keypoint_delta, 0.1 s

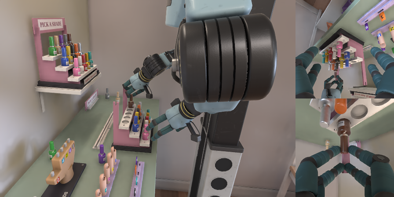R -64 327 885, -46 71 54, -76 0 -65, 12, tips 18 -14 130, 19 13 131, -19 6 128, -19 -8 129. L 77 350 605, -38 77 52, -81 0 -59, 93, tips 19 54 131, 19 -55 132, -19 -55 132, -19 55 131. Base. Camera 511, 2 37 93, 100 -6 0

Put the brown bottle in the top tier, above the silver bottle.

R500500500507500508491500494t500493500i500507500m500508500r500492500 L474497505514500504478501485t500488500i500510500m500510500r500489500 B500500500
